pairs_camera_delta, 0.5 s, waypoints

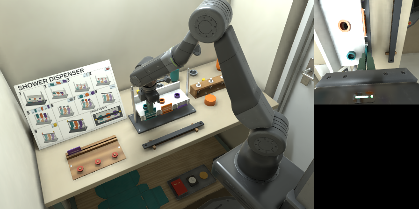R -31 22 1163, 3 74 67, 45 59 -68, 3. Base. Camera 907, -3 -74 -67

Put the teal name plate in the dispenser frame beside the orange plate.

position x=+0 y=+7 z=+6 grip=-3 | base forward=+0 left=+0 turn_left=+0.0
